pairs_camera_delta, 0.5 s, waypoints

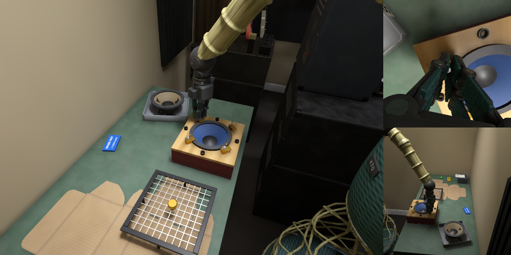R 33 -55 865, -2 75 66, 61 53 -59, 6. Camera 644, 2 -76 -65

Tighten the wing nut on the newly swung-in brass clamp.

position x=+0 y=+0 z=+0 rotation rx=+0.0 ry=-0.1 rz=-0.1 grip=+14
